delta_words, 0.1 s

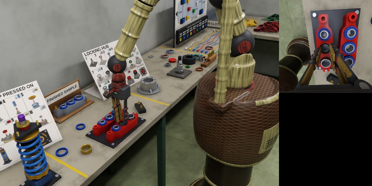R -117 724 1085, 0 100 0, -81 0 58, 28. Base. Camera 799, -2 48 88, 100 5 0

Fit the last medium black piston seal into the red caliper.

R right 3 up 24 away 1 tipaway 0 open 26 B500500500
